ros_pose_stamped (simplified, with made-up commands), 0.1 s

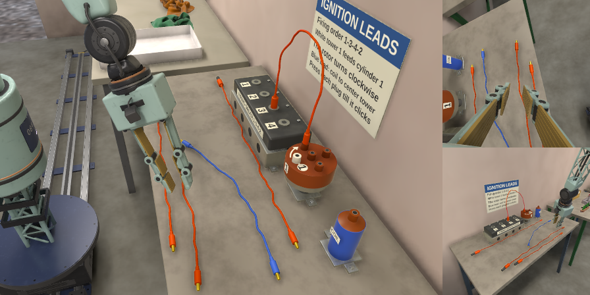R 589 -550 134, 26 -31 -92, -88 31 -35, 34. Camera 539 -1132 712, 20 74 -64, 97 -26 0
pose: {position: {x: 0.5887, y: -0.5495, z: 0.1342}, orientation: {x: -0.550, y: 0.809, z: -0.204, w: 0.019}}
gripper: {position: 0.0343}

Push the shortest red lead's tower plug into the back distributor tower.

pose: {position: {x: 0.5718, y: -0.5771, z: 0.1272}, orientation: {x: -0.598, y: 0.779, z: -0.182, w: -0.040}}
